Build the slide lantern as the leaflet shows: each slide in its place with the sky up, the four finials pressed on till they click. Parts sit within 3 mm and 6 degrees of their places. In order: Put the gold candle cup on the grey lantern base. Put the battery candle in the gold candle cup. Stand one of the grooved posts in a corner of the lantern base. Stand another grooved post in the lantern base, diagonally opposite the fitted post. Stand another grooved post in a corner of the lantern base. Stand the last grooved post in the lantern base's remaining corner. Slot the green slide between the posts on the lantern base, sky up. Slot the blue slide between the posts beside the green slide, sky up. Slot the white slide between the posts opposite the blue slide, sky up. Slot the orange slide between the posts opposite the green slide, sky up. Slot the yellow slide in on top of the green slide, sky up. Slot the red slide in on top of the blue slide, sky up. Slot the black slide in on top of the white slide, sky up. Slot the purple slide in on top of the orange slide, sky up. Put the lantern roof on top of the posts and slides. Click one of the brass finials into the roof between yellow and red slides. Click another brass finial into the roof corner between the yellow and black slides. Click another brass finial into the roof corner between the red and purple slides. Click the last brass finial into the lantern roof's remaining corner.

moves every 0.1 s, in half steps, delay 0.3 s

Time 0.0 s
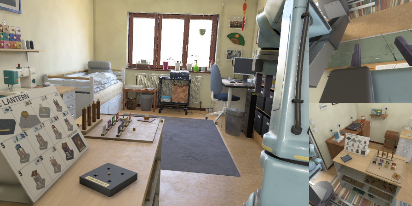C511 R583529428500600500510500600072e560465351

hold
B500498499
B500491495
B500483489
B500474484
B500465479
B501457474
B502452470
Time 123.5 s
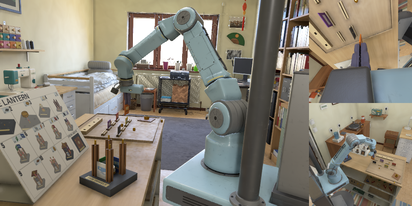C511 R472562542505598519596501470002e534469506

R505490393498508501500
R503488389500508500500
R506488390500508500500
R506490390500506500500
R507490392499506498500
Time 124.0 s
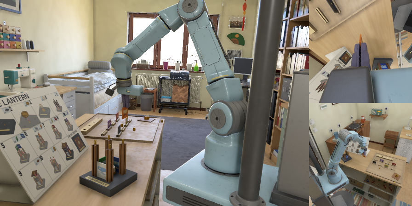C511 R473559512506598518593501464002e535461491

R507488392497508499500e500490463
R505488393498508501500
R506490390500506500500
R505490388500506500500
R505490388498508501500
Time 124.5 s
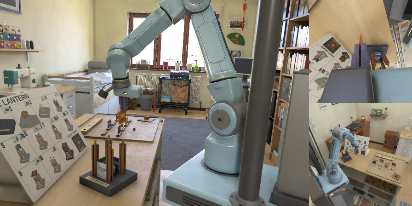C511 R475556479508598517590500456002e535455475

R505492395498508501500
R505496399500508500500
R503502411500506500500e472510483
R502510430497506499500
R502514456497506499500
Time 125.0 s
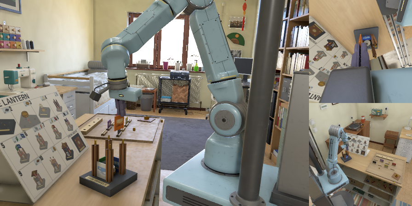C511 R476553452509598517587501451002e533455466

R502514478500504500500
R501510491
hold
hold
R500510500
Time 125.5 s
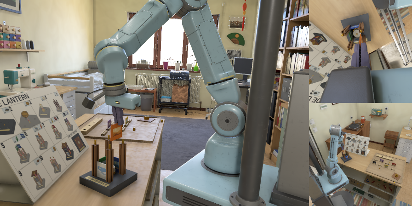C511 R476556435510598516584500446002e526457463

R500518500
R500520500
R501516502
R500514500
R500514500
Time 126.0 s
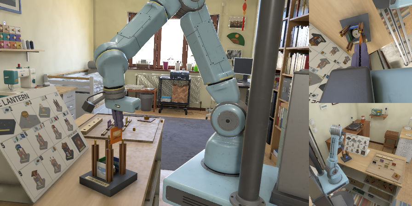C511 R476558435510598516584500446002e524458463

hold
hold
R500500500
hold
R500502500
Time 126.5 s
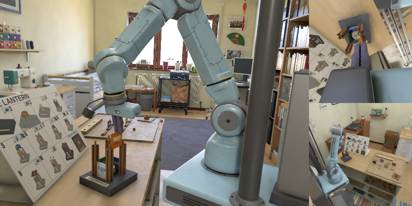C511 R476562435510598516584500446002e522459464

R500516500
R500534500
R500552500
R500564500
R497566499e448532504
R498560501
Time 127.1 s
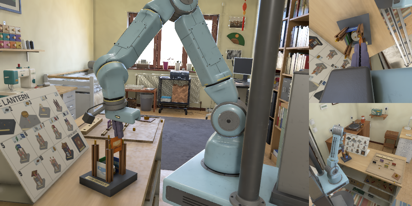C511 R476567435510598516584500446002e519460464

R500550500
R502538499500500500500
R500528500
R498518501
R500508500e496502491
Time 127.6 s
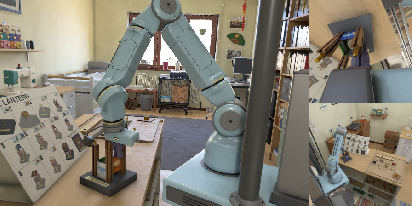C511 R476584435510598516584500446002e505469463

R500502500
hold
hold
hold
R500500500500500500510
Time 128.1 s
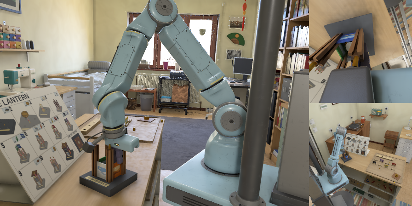C511 R476587435510598516584500446002e504470462

R500500500500500500507
hold
hold
R500496500
R500482500
R498464501
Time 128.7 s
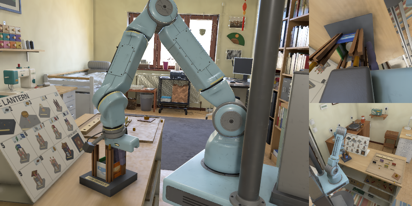C511 R476587435511598516584500446013e504470462

R498440501
R500424500500500500503
R503422501
R500432511e551472510
R497456540499498498500
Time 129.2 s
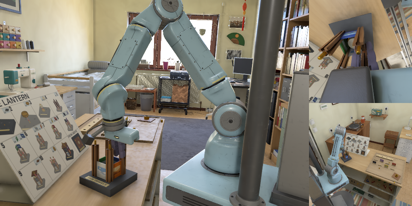C511 R476577435510598516584500446013e513464463

R493478569498496501500
R492496589498494501500
R492504600498492501500
R490510605498492501500
R491512607497492503500
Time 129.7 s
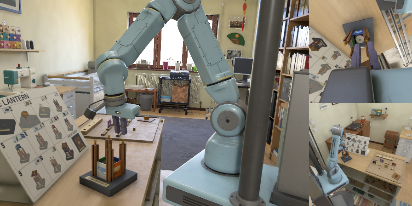C511 R475564443510598515585500447016e523459466

R491514607497492503500e512508551
R492514604498492501500e507512555
R490514605498490501500
R490512605496490501500
R491512602496492501500
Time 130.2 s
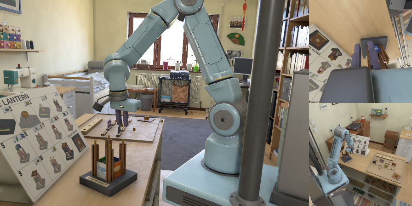C511 R473566471507599513589500454016e528459477

R491514602498492501500
R491514602498492501500
R492512604497492503500e507528562
R491514607497492503500e509532565
R492514604496492501500e505534561
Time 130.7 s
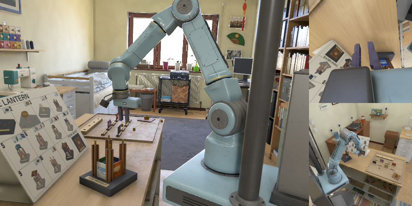C511 R471570503505599511593499463016e529465495

R491514602498492501500e504536559
R491512602498492501500
R491514602496492501500
R489514603496490501500
R490514605496490501500
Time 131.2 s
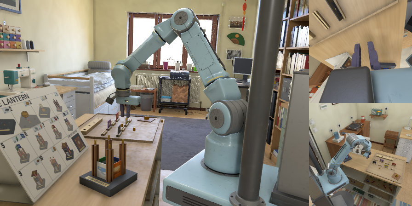C511 R469574529503600508595500470016e531473509

R490512605498492501500
R491514602498492501500
R491514602497492503500e495566552
R491518602497492503500e489572549
R492520598498492501500e482576542
